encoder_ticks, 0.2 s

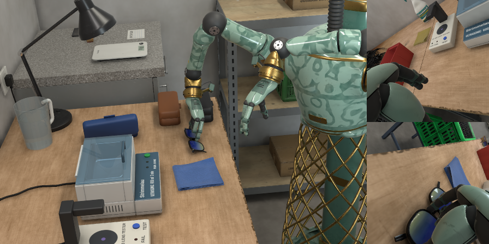R joints 134 27 -51 116 -99 58 -6, 290 -361 17, 16 -19 -97, 57 82 -7, 42, tips 13 2 105, 13 76 105, 5 36 62. L joints 135 5 68 87 100 69 -101, 430 -22 218, 0 0 -100, -100 0 0, 81, tips 13 10 103, 18 -89 104, 3 -90 105. Torso joints 570. Camera 1432 664 867, -65 -60 -47, -66 75 -6
3574,2353,1471,3369,926,2703,1981,42,13,2,105,13,76,105,5,36,62,3589,2103,2822,3038,3186,2838,896,81,13,10,103,18,-89,104,3,-90,105,570

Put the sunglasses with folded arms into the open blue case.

3572,2356,1473,3369,928,2701,1979,41,13,2,105,13,77,105,5,36,62,3589,2103,2822,3038,3186,2838,896,81,13,10,103,18,-89,104,3,-89,105,570
